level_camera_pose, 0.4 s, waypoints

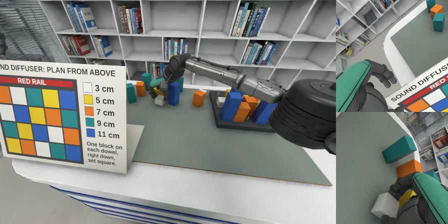R -36 338 482, 10 98 18, -89 0 45, 34, tips 15 24 124, 23 73 125, 6 73 125, -10 40 61, -21 39 55. L -474 85 334, -3 97 -26, -12 -26 -96, 44, tips 14 -17 124, 23 -77 125, 6 -77 125, -10 -40 66, -21 -39 60. Base. Head 0 22. Camera 386, 0 66 75, 100 0 0
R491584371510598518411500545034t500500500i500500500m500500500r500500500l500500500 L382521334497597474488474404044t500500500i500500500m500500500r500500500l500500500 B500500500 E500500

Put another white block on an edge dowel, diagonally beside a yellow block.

R492562370510598518412500547019t502520495i499489498m500490498r500500497l500500497 L382521333497597474488474404045t500499500i500501500
